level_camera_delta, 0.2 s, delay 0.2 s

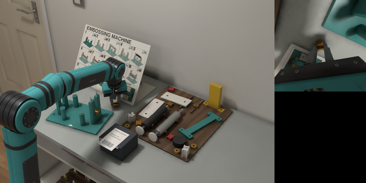R -141 1095 1456, -4 98 20, -97 0 -23, 22. Base. Camera 1117, -2 58 81, 100 3 0

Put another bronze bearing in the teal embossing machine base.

R500502501500500500515 B500500500
